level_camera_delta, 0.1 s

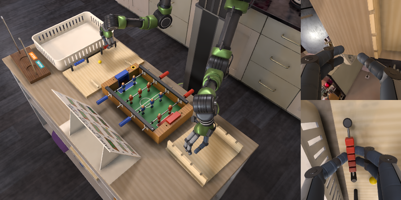R -271 1124 1355, -3 100 3, 67 4 -74, 9, tips 0 -12 144, 12 14 146, -12 14 146. L 194 1007 522, -36 81 -47, 84 50 22, 25, tips 0 21 145, 12 -21 147, -12 -21 146. Base. Camera 2056, 1 78 62, 100 -1 0

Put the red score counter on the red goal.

R499464485497506505491t500514494i500489495m500488495 L500500500500500500501t500500500i500499500m500499501 B500500500
